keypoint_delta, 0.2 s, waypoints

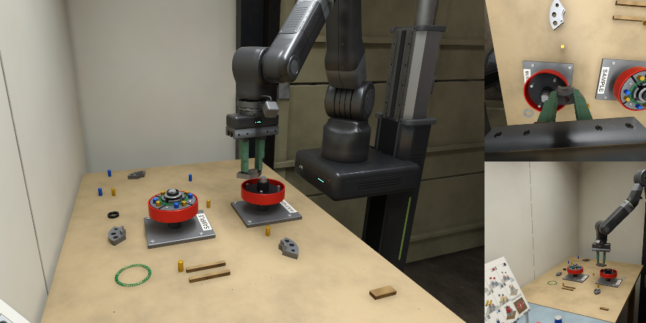R 25 254 749, 0 100 0, -89 0 -46, 26. Base. Camera 395, 0 31 95, 100 -1 0

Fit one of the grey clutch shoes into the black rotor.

R521503566479499486522499515 B500500501
